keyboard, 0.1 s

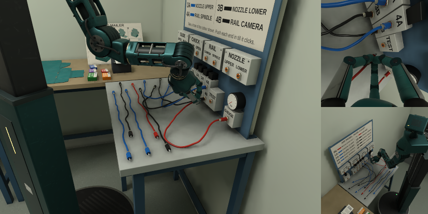R 150 351 768, 58 74 35, 76 -34 -55, 0, tips 0 -11 150, 2 1 146, -10 6 152. Base. Camera 444, 1 46 89, 100 -2 0

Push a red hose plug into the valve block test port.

> d5 f3 w5 e4 thumb 0 -2 1 index 2 1 2 middle -2 1 2
